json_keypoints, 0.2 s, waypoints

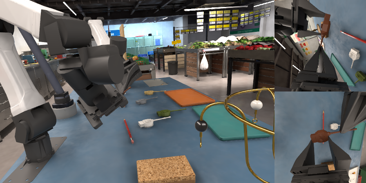R 245 -245 106, 25 51 -82, 79 39 48, 46. L 286 -200 137, 35 -87 -35, 27 46 -85, 4. Camera 360 -707 274, -4 96 -26, 100 2 -8
{"right": {"points": [215.0, -306.4, 204.3, 218.8, -258.0, 89.7, 271.0, -232.5, 121.3]}, "left": {"points": [243.6, -95.7, 179.6, 289.4, -194.1, 127.1, 283.0, -205.0, 147.4]}}

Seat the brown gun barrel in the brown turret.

{"right": {"points": [214.9, -306.7, 204.1, 219.6, -257.6, 90.1, 270.2, -232.9, 120.9]}, "left": {"points": [244.5, -95.0, 179.5, 291.5, -191.1, 122.4, 282.2, -206.9, 151.9]}}
